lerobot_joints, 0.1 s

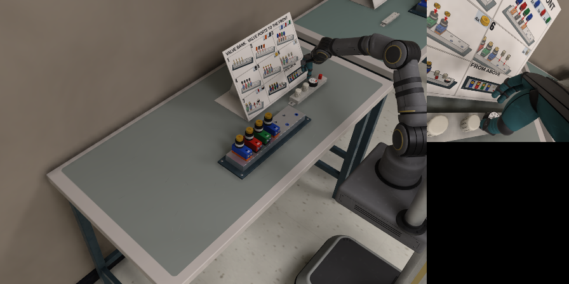R joints 43 43 30 83 -57 32 55, 588 -236 104, 0 0 -100, 78 -63 0, 38, tips 13 14 105, 20 64 105, 5 65 105. Torso joints 585. Base. Camera -119 1092 1173, 48 -51 -71, -73 -68 0
{"j1.pos": 43.1, "j2.pos": 42.9, "j3.pos": 29.7, "j4.pos": 82.6, "j5.pos": -57.1, "j6.pos": 32.2, "j7.pos": 54.9, "grip.pos": 47, "thumb_x.pos": 12.6, "thumb_y.pos": 13.9, "thumb_z.pos": 104.8, "index_x.pos": 20.2, "index_y.pos": 64.0, "index_z.pos": 104.8, "middle_x.pos": 5.2, "middle_y.pos": 64.8, "middle_z.pos": 104.9, "t1.pos": 585.3, "forward.pos": 0.0, "left.pos": 0.0, "turn_left.pos": 0.0}

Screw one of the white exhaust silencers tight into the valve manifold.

{"j1.pos": 42.8, "j2.pos": 42.9, "j3.pos": 29.2, "j4.pos": 83.3, "j5.pos": -57.6, "j6.pos": 31.5, "j7.pos": 55.8, "grip.pos": 47, "thumb_x.pos": 12.7, "thumb_y.pos": 14.0, "thumb_z.pos": 104.8, "index_x.pos": 20.2, "index_y.pos": 64.0, "index_z.pos": 104.8, "middle_x.pos": 5.2, "middle_y.pos": 64.0, "middle_z.pos": 104.8, "t1.pos": 585.3, "forward.pos": 0.0, "left.pos": 0.0, "turn_left.pos": 0.0}
